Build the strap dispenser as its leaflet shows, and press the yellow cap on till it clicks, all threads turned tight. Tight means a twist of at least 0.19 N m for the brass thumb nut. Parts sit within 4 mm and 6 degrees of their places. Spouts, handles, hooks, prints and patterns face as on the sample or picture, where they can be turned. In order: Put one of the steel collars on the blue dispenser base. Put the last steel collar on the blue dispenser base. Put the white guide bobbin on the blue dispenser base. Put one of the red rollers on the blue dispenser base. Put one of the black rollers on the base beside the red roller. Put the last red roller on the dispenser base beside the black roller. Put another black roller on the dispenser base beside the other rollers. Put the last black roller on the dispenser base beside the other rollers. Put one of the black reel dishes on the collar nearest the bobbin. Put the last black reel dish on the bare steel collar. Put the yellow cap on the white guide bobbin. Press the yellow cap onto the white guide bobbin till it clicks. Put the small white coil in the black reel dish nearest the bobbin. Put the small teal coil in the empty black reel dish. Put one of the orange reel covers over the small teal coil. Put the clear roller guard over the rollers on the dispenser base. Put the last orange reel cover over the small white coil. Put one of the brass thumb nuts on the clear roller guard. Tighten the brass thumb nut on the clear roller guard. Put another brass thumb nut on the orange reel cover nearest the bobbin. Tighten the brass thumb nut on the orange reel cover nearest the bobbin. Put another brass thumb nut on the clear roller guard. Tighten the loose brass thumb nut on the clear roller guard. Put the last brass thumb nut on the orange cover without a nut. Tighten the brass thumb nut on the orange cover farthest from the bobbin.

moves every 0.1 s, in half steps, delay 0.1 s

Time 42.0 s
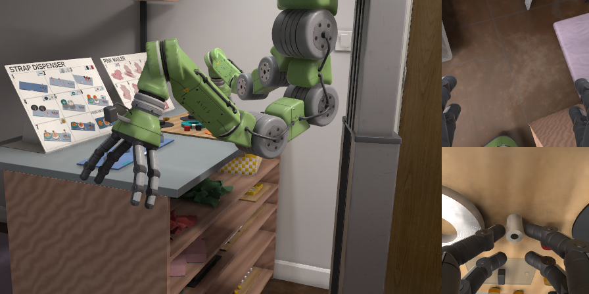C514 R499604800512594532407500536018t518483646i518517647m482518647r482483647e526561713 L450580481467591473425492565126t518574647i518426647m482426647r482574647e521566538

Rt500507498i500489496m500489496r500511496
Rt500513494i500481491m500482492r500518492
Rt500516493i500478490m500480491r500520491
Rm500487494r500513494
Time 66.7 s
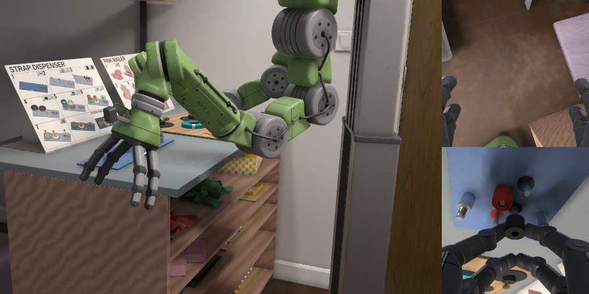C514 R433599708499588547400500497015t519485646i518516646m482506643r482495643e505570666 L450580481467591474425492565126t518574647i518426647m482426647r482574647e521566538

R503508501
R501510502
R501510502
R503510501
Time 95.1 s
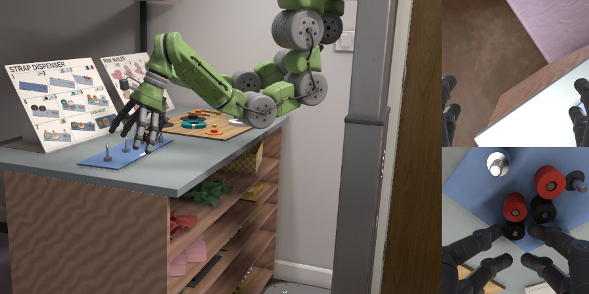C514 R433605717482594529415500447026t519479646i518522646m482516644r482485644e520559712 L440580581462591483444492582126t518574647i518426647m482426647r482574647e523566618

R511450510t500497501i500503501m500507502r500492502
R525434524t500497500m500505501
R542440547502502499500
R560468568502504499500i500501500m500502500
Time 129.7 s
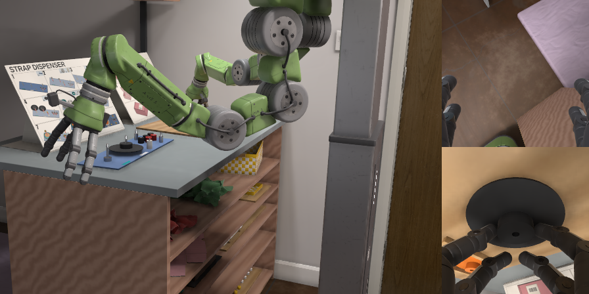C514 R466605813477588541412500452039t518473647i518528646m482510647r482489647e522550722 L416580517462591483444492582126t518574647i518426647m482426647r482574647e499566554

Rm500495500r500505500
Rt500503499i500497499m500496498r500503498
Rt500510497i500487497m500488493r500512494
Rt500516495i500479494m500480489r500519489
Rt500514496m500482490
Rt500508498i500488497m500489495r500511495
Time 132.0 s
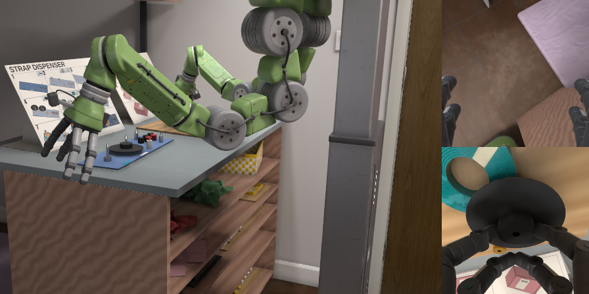C514 R450595768465588532433500426034t518476646i518526646m482504645r482494645e523570696 L416580517462591483444492582126t518574647i518426647m482426647r482574647e499566554

R468492397497480499500
R468492397499480498500
R469492399500478500500
R467492400498478501500
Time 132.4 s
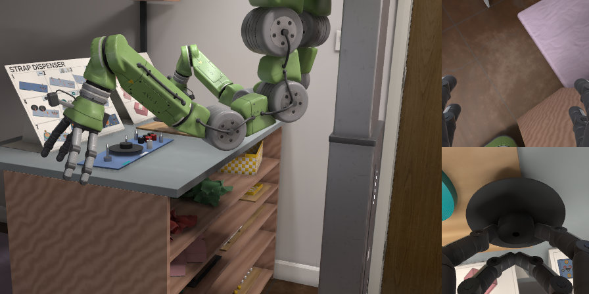C514 R443593745461588526445501416034t518476646i518526646m482504646r482494645e523573687 L416580517462591483444492582126t518574647i518426647m482426647r482574647e499566554

R470492401498478501500
R470492401498478501500t500513496i500481494m500483491r500518491
R470492401500480500500t500511496i500483495m500485492r500515492
R470492401499480498500t500506498i500490497m500491496r500509496
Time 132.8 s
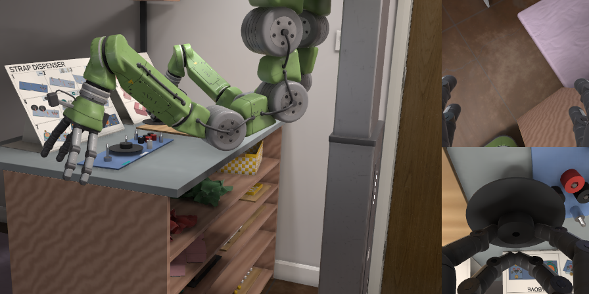C514 R435592723457588519459500409034t518476646i518526646m482504646r482494646e522574679 L416580517462591483444492582126t518574647i518426647m482426647r482574647e499566554

R470490401498478501500
R470492401498478501500t500507498i500489497m500490495r500510495
R473492401498478501500i500490498m500491496r500509496
R471492402500480500500
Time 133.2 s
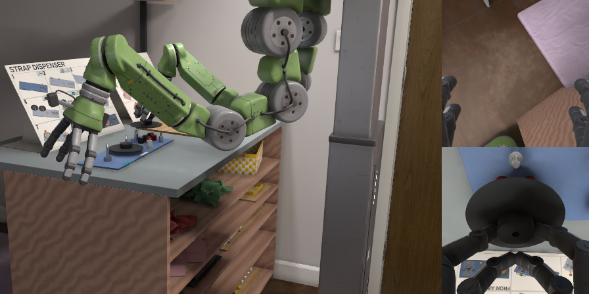C514 R427590701454588512474500403035t518475646i518526646m482505646r482493646e519574672 L416580517462591483444492582126t518574647i518426647m482426647r482574647e499566554

R472492404500480500500
R474492410498480501500
R477492422498484501500
R484494437498486501500i500488497m500490495r500510495
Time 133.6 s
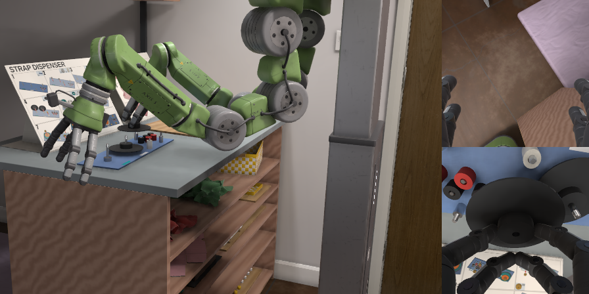C514 R420589680453588506489500401035t518475646i518527646m482505646r482493646e515572666 L416580517462591483444492582126t518574647i518426647m482426647r482574647e499566554

R488494455498490501500i500490498m500491496r500509496
R494496473500494500500t500507499
R499496487500496500500
hold
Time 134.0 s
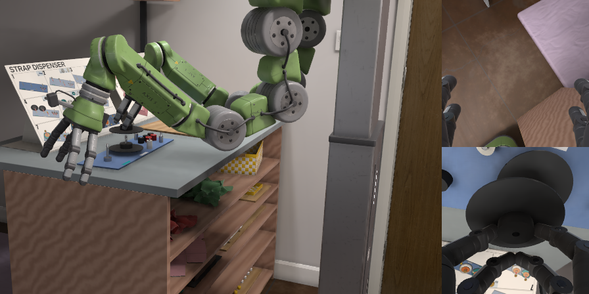C514 R418588671453588503495500400035t518475646i518527646m482505646r482493646e514572664 L416580517462591483444492582126t518574647i518426647m482426647r482574647e499566554

hold
hold
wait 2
R505500504
hold
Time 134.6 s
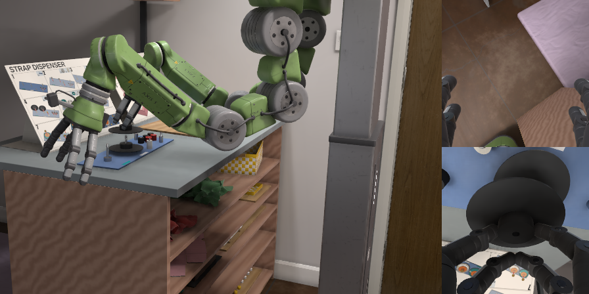C514 R417588671453588502496500400035t518475647i518527646m482505646r482493646e514572664 L416580517462591483444492582126t518574647i518426647m482426647r482574647e499566554

hold
hold
R499488491500498500500
R497478476500494500500
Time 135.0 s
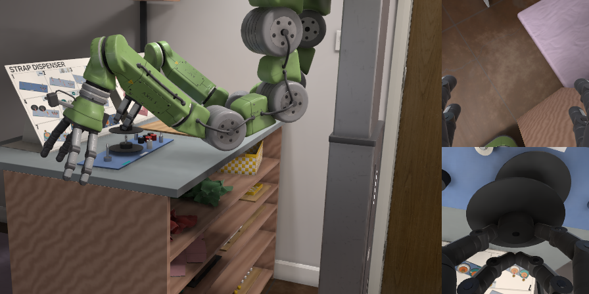C514 R418588671453588502496500400035t518475647i518527646m482505646r482493646e513571664 L416580517462591483444492582126t518574647i518426647m482426647r482574647e499566554

R491480449500488500500
R486490421499484498500
R483496409498482501500
R481498408498480501500
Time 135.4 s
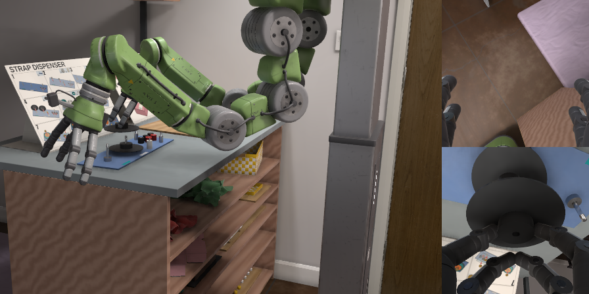C514 R414585658453588497505500400035t518475647i518527646m482505646r482493646e510569659 L416580517462591483444492582126t518574647i518426647m482426647r482574647e499566554

R484500415500482500500t500508497i500487496m500488494r500512495
R487502428500484500500t500510496i500484495m500486493r500514493
R492506446498488501500t500512496i500482494m500484492r500516492
R496512464498492501500t500513496i500480494m500482491r500518491
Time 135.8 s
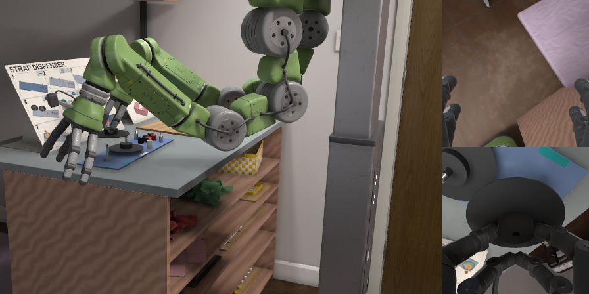C514 R410586640454588491518500402034t518476646i518526646m482505646r482494646e507566653 L416580517462591483444492582126t518574647i518426647m482426647r482574647e499566554

R499516484t500511497i500483495m500484492r500516493
R502518496498498501500t500506498i500490498m500491496r500509496
R503512501
R504504502
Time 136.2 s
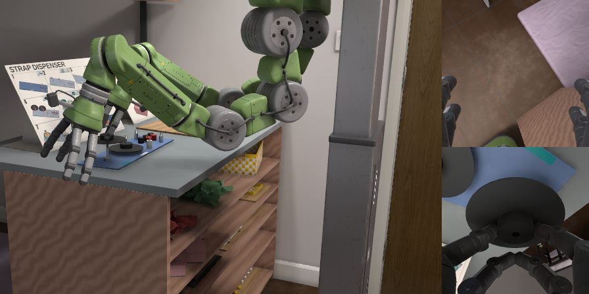C514 R409590636454588490521499402035t518475646i518526646m482505646r482494646e507568652 L416580517462591483444492582126t518574647i518426647m482426647r482574647e499566554

hold
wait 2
R503500501
R503502501
R503504501
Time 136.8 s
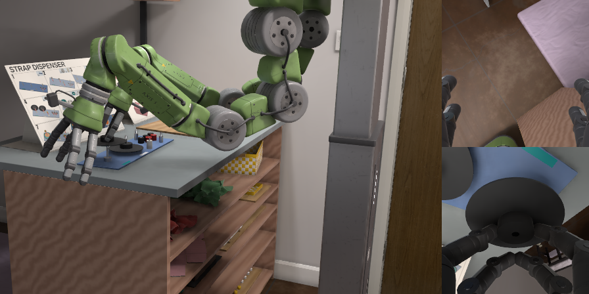C514 R409590636454588489521499402035t518475646i518526646m482505646r482493646e508568652 L416580517462591483444492582126t518574647i518426647m482426647r482574647e499566554

R503504501
R503506501
R503508501
R503508501
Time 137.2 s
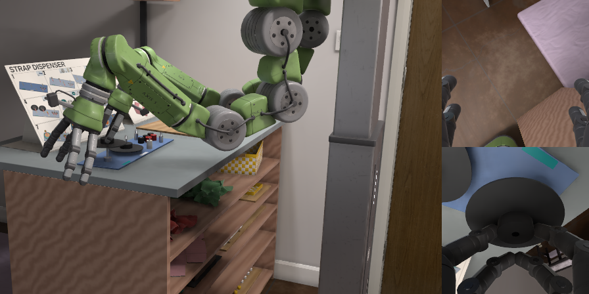C514 R409592636454588489521499402035t518475646i518526646m482505646r482493646e508569652 L416580517462591483444492582126t518574647i518426647m482426647r482574647e499566554

R503508501
R504508502
R504508502
R501508502
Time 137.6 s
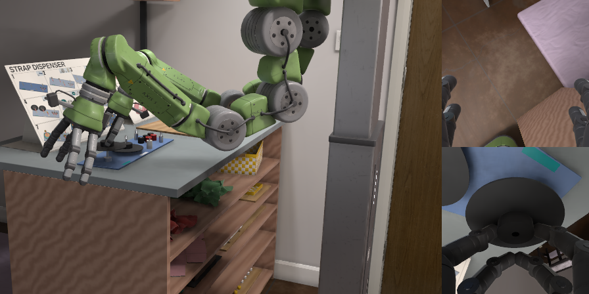C514 R410594636454588489521499402035t518475646i518526646m482505646r482493646e509570652 L416580517462591483444492582126t518574647i518426647m482426647r482574647e499566554

R501510502
R503508501
R503508501
R503508501
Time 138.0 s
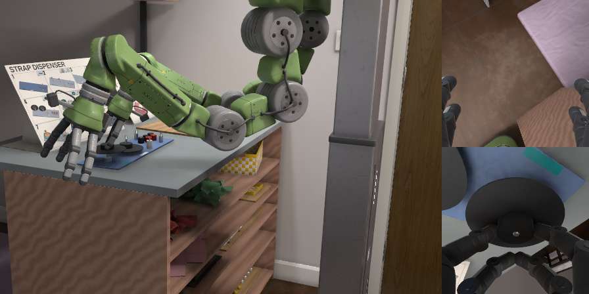C514 R409597636454588489521499402035t518475646i518526646m482505646r482493646e509570652 L416580517462591483444492582126t518574647i518426647m482426647r482574647e499566554

R504510502
R504510502
R503508501
R503508501
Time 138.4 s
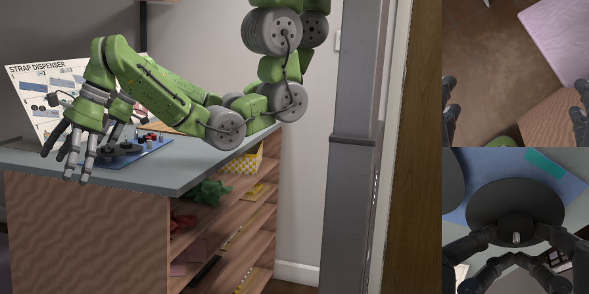C514 R409599636454588489521499402035t518475646i518526646m482505646r482493646e510571652 L416580517462591483444492582126t518574647i518426647m482426647r482574647e499566554

R503508501
R503508501
R503508501t500505499i500492498m500493497r500507497
R503506501t500502500i500497500m500498499r500502499
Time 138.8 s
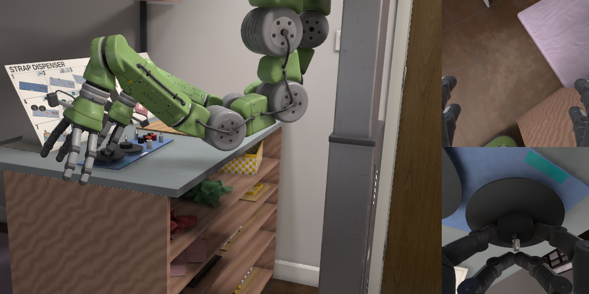C514 R409601636454588489521499402035t518475646i518526646m482505646r482493646e511572653 L416580517462591483444492582126t518574647i518426647m482426647r482574647e499566554

Rt500499500i500501500m500501500r500499500
Rt500499500i500501500m500501500r500499500
Rt500498500i500502500m500502500r500498500
Rt500498500i500502500m500502500r500498500
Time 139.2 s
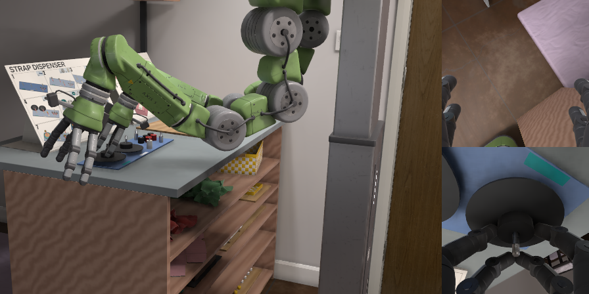C514 R409602636454588489521499402040t518473647i518528647m482507646r482491646e511572653 L416580517462591483444492582126t518574647i518426647m482426647r482574647e499566554

Rt500495500i500505500m500507500r500493500
Rt500489500i500511500m500518500r500482500
Rm500524500r500477500
Rt500495500i500505500m500520500
Rt500501500i500501500
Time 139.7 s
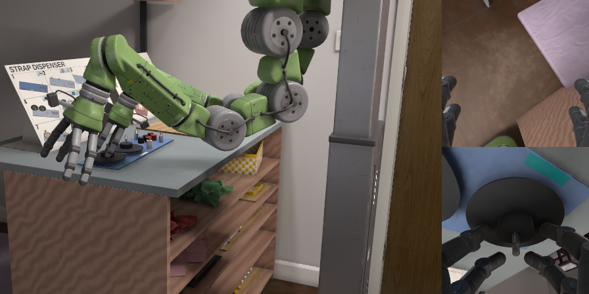C514 R409602636454588489521499402059t518463647i518538647m482526647r482473647e511572653 L416580517462591483444492582126t518574647i518426647m482426647r482574647e499566554

R503496501t500503500i500498500
R503482501t500503500i500496500
R504462502t500502500i500497500m500497500r500503500
R509436513500502500500t500507500i500493500m500491500r500509500
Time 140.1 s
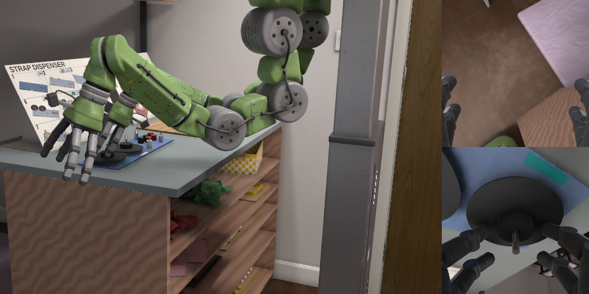C514 R410599636454588489521499402055t518465647i518536647m482534647r482466646e510571652 L416580517462591483444492582126t518574647i518426647m482426647r482574647e499566554

R517424527500508500500t500512500i500489500m500490500r500510500
R532446553500514500500t500507500i500489500m500495500r500505500
R546478580502520499500t500506500i500495500m500496500r500504500
R552498593502524499500t500502500m500498500r500501500
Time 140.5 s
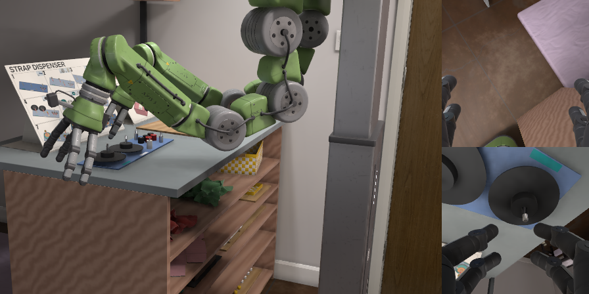C514 R414587645453588493514500401035t518475647i518526647m482525647r482475646e512570656 L416580517462591483444492582126t518574647i518426647m482426647r482574647e499566554

R553502594500526500500t500506498i500493498m500492498r500508498
R553506594499526498500t500501500i500498500m500499500r500501500
R555506593501524497500i500499500
R555506593502524499500
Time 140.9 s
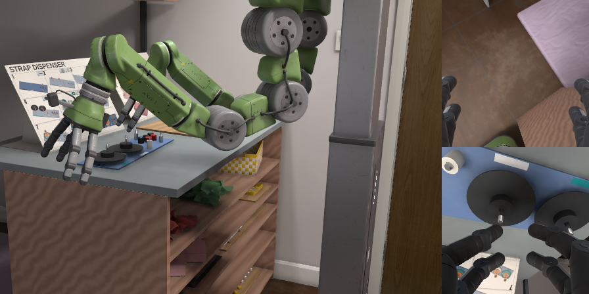C514 R426588665453588502495499400027t518479646i518522646m482521646r482479646e521575662 L416580517462591483444492582126t518574647i518426647m482426647r482574647e499566554

R553506594502526499500t500499500
R553506594500526500500
R553504594500526500500
R555506593501526497500
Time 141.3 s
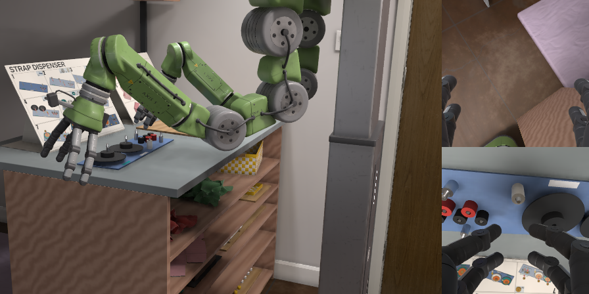C514 R438589685453588510476499403029t518477647i518523646m482522646r482478646e529578667 L416580517462591483444492582126t518574647i518426647m482426647r482574647e499566554

R554506592501524497500
R554504592502524499500
R552504590502524499500
R554504592502524499500
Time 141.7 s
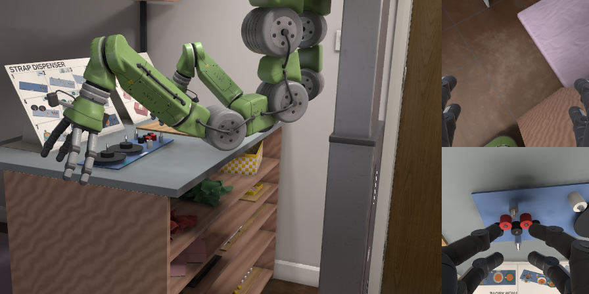C514 R449590705457588519459499409030t518477647i518523646m482522646r482478646e535580671 L416580517462591483444492582126t518574647i518426647m482426647r482574647e499566554

R554504592502526499500
R552506590500526500500
R552506590500524500500
R552504590502524499500
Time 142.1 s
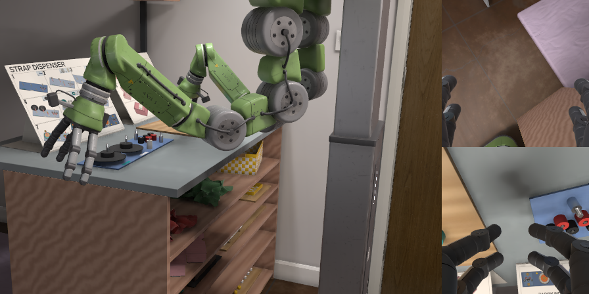C514 R461591725461588526443499418030t518477647i518523646m482522646r482478646e539581675 L416580517462591483444492582126t518574647i518426647m482426647r482574647e499566554

R552502590502524499500
R552502590502524499500
R552504590502526499500
R552504590502526499500
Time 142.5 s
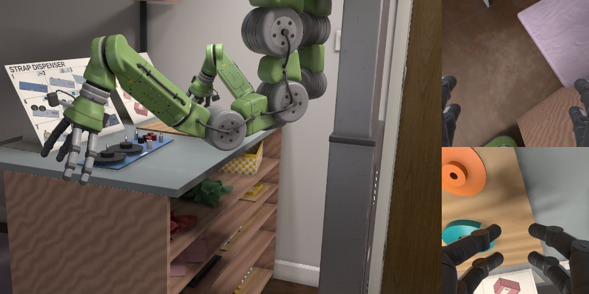C514 R473592745467589533429500430030t518477647i518523646m482522646r482478646e540580681 L416580517462591483444492582126t518574647i518426647m482426647r482574647e499566554

R554504589500524500500
R553504587501524502500
R549504580503522501500
R540508567502518499500
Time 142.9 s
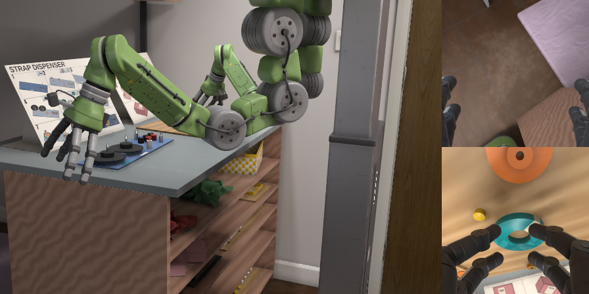C514 R485593765473588538417499444030t518477647i518523646m482522646r482478646e541579689 L416580517462591483444492582126t518574647i518426647m482426647r482574647e499566554

R532512551502514499500
R517518527502508499500
R506520506
R502514499
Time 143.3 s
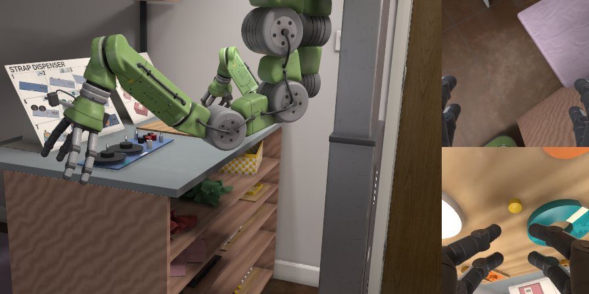C514 R490597774477588541413500451030t518477647i518523646m482522646r482477646e541579691 L416580517462591483444492582126t518574647i518426647m482426647r482574647e499566554

hold
hold
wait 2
R501498497
hold
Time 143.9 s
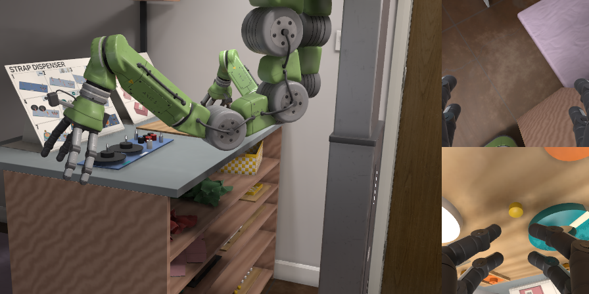C514 R490598774477588541413500451030t518477647i518523646m482522646r482477646e541579691 L416580517462591483444492582126t518574647i518426647m482426647r482574647e499566554

hold
hold
R502510499
R502520499
R502524499
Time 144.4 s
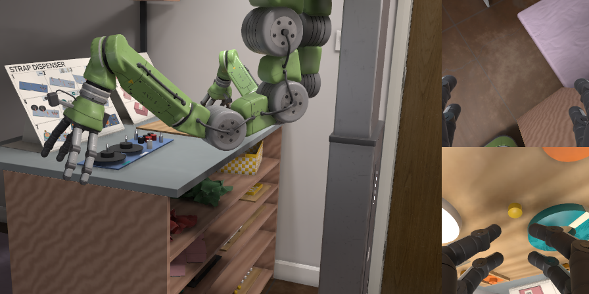C514 R490600773477588541413500451030t518477647i518523646m482522646r482477646e542580690 L416580517462591483444492582126t518574647i518426647m482426647r482574647e499566554

R502526499t500503500i500498500m500498500r500502500
R502524499t500505500i500496500m500495500r500504500
R502518499499500503500t500505500i500496500r500504500
Rt500505500i500496500m500495500r500504500
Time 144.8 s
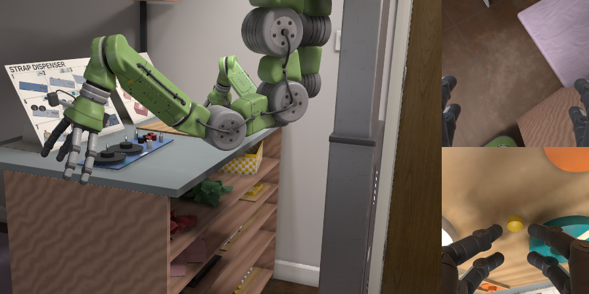C514 R490605773477588541413500451024t518481647i518520646m482520646r482480646e543581689 L416580517462591483444492582126t518574647i518426647m482426647r482574647e499566554

Rt500504500i500496500m500496500r500504500
Rt500505500i500496500m500495500r500504500
Rt500505500i500496500m500495500r500504500
Rt501500500i500501500m500495500r500504500
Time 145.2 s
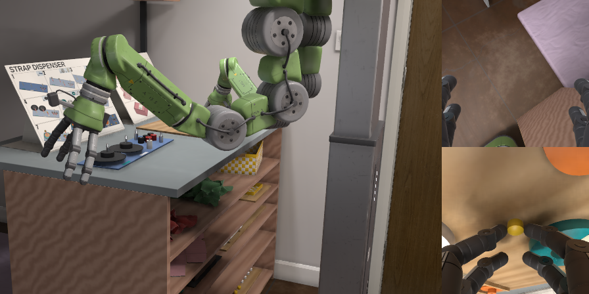C514 R490605773476588541413499451016t518485647i518517647m482514647r482484646e543581689 L416580517462591483444492582126t518574647i518426647m482426647r482574647e499566554

Rt500499500m500495500r500504500
Rm500495500r500504500
Ri500499500m500495500r500504500
Rm500495500r500505500
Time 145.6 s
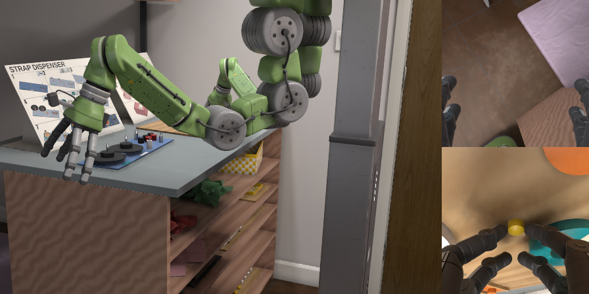C514 R490605773476588541413499451018t518484647i518518647m482508647r482489646e543581689 L416580517462591483444492582126t518574647i518426647m482426647r482574647e499566554

Rr500505500
Rr500505500
Rt500505498i500494498m500494497r500505498
Rt500511496i500485495m500485493r500513493
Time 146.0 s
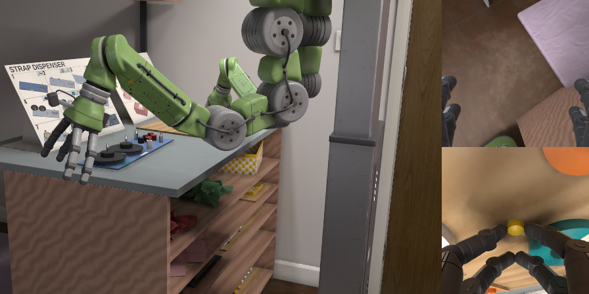C514 R490605773476588541413499451016t518485647i518517647m482506647r482493647e543581689 L416580517462591483444492582126t518574647i518426647m482426647r482574647e499566554

Rt500516493i500478490m500478487r500520488
Rt500516493i500477490m500477487r500521488
hold
Rt500514494i500480491m500480489r500519490
Rt500509497i500486495m500486493r500512494
Rt500506498i500490497m500490496r500509496
R502498499
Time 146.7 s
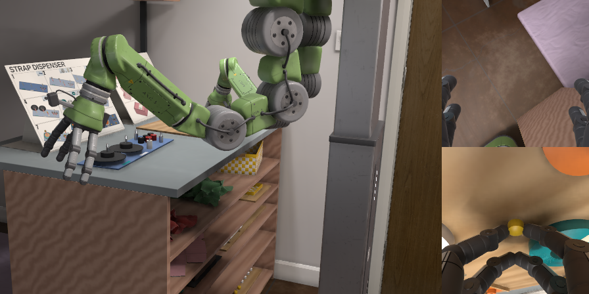C514 R490606773476588541413499451013t518486646i518516646m482504646r482493646e543582689 L416580517462591483444492582126t518574647i518426647m482426647r482574647e499566554

R502484499t501509497i500487496m500487494r500512495
R498468494t501507497i500489496m500489495r500509496
R486454474502494499500
R472452449502486499500t500507497
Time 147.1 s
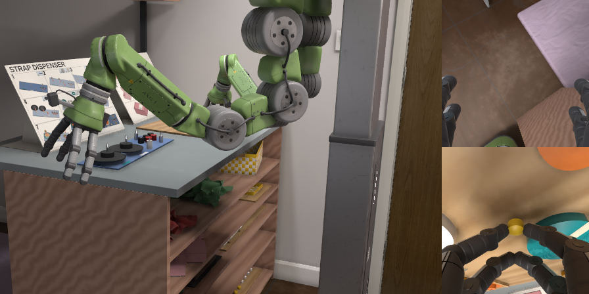C514 R489600771476588541414500449014t519486646i518516647m482504646r482493646e542580689 L416580517462591483444492582126t518574647i518426647m482426647r482574647e499566554

R461466428500480500500t500508497i500488495m500489494r500511495
R455484415498476501500t500510496i500486494m500486493r500513493
R453494411500474500500t500511495i500484493m500484491r500515492
R453494411500474500500t500513494i500482492m500482490r500517491
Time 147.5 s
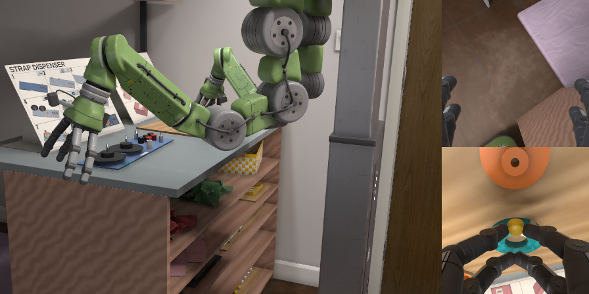C514 R479595754470588537423500436013t519486646i518515646m482504646r482493646e541581682 L416580517462591483444492582126t518574647i518426647m482426647r482574647e499566554

R454496413498474501500t500514494i500480491m500480489r500519490
R454496413498476501500t499516493i500478490m500478488r500521489
R453494411500476500500
R453494411500474500500t500511496i501484494m500485492r500515493
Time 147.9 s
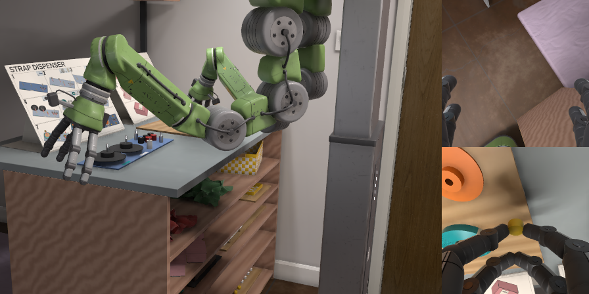C514 R467594734463588531437501423013t518487646i518515646m482504646r482493646e541582676 L416580517462591483444492582126t518574647i518426647m482426647r482574647e499566554

R454496413498474501500t500512495i501482493m500483491r500517492
R455496415497476499500t500511496i501484494m500485492r500515493
R456494412498476501500t500513494i501482492m500483490r500517491
R454494413498474501500t500508497i501489496m500489495r500511495
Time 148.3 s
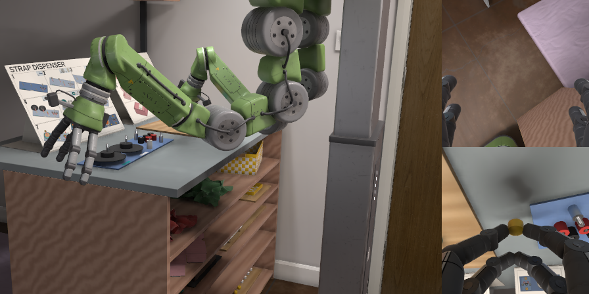C514 R456593715459588523452500412013t518486646i518516646m482504646r482493646e539582671 L416580517462591483444492582126t518574647i518426647m482426647r482574647e499566554

R454494413500474500500t500509496i501486495m500487494r500513494
R454494413500476500500t500511495i501484493m500485492r500515492
R456496412498476501500t500513494i501481492m500482490r500518491
R458494415498476501500t500511496i501484494m500484492r500515493
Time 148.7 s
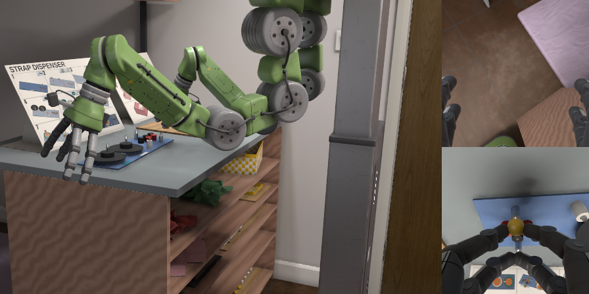C514 R445592695456588515469501405013t518487646i518516646m482504646r482493646e534581668 L416580517462591483444492582126t518574647i518426647m482426647r482574647e499566554

R461494423498478501500t500512494i501482492m500482490r500517491
R465498434498480501500t500514494i501479491m500480489r500519490
R476504451498484501500t500512494i501482492m500482490r500517491
R486510466498490501500t500510496i501484494m500485492r500515493
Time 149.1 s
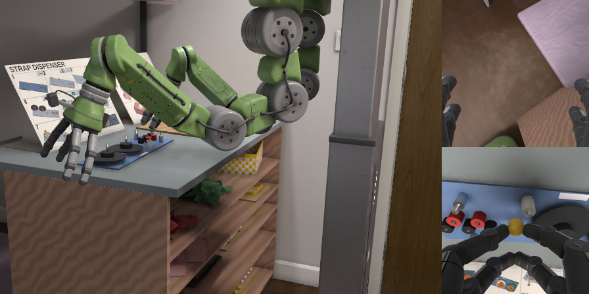C514 R437592680454588508484500401013t518487646i518516646m482504646r482493646e529580665 L416580517462591483444492582126t518574647i518426647m482426647r482574647e499566554

R494516483t500509496i501486494m500487493r500513494
R501518497t500506498i501490496m500490495r500509496
R503512501
hold
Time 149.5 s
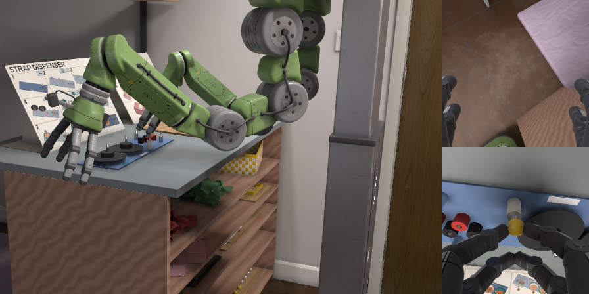C514 R436596678454588507485500401014t518486647i518516646m482504646r482493646e530581664 L416580517462591483444492582126t518574647i518426647m482426647r482574647e499566554

Rt500508497r500510496
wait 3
R504500502
hold
R502498503
hold
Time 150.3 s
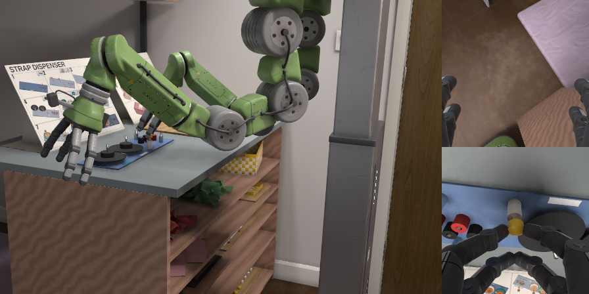C514 R436596678453588507485500401014t518486647i518516646m482504646r482493646e530581664 L416580517462591483444492582126t518574647i518426647m482426647r482574647e499566554

hold
hold
R503500501
R503502501
R503504501
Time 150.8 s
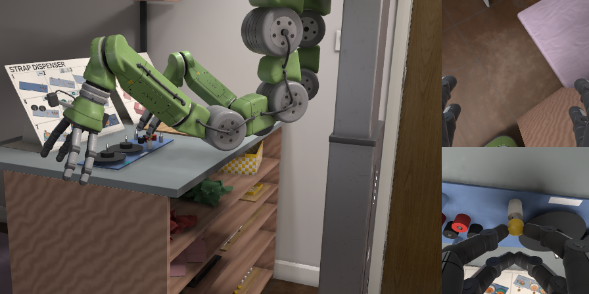C514 R436596678453588507485500401014t518486647i518516646m482504646r482493646e530581664 L416580517462591483444492582126t518574647i518426647m482426647r482574647e499566554

R503504501
R503504501
R503506501500498500500
R503508501
